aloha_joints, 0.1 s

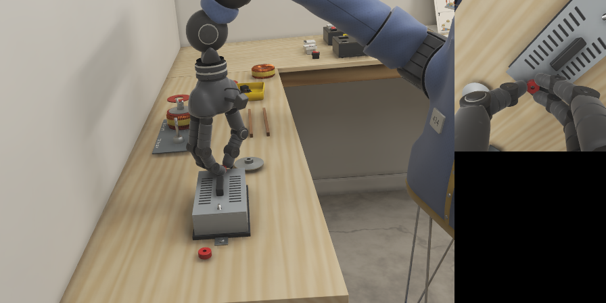R joints 129 21 -106 109 -77 34 146, 656 6 74, -1 0 -100, 85 52 0, 10, tips 0 -16 176, 15 16 178, -15 16 178. Torso joints 445. Camera 746 915 494, -10 -91 -40, -98 15 -9
[2.247, 0.363, -1.843, 1.908, -1.339, 0.589, 2.549, 0.06, 0.000, -0.016, 0.176, 0.015, 0.016, 0.178, -0.015, 0.016, 0.178, 0.445]

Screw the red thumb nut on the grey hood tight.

[2.243, 0.363, -1.833, 1.906, -1.348, 0.588, 2.609, 0.08, 0.000, -0.019, 0.176, 0.015, 0.017, 0.177, -0.015, 0.018, 0.178, 0.445]
